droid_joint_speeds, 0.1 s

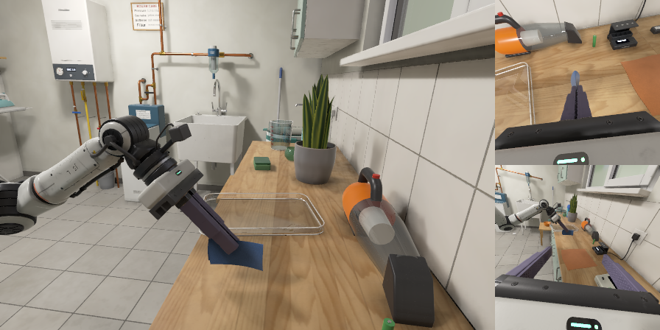R joints 16 41 0 134 -86 66 -25, 401 -82 233, 33 90 -26, 94 -34 4, 128. L joints -2 45 25 116 -129 79 1, 501 462 79, 71 -3 -71, -4 -100 0, 3. Torso joints 373. Camera 581 42 359, -12 95 -30, 99 13 3

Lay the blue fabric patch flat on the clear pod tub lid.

[-0.01, 0.00, 0.02, 0.00, 0.01, 0.00, -0.01, 0.00, 0.05, 0.09, 0.06, -0.12, 0.11, 0.02, -0.08, 0.98, 0.000]
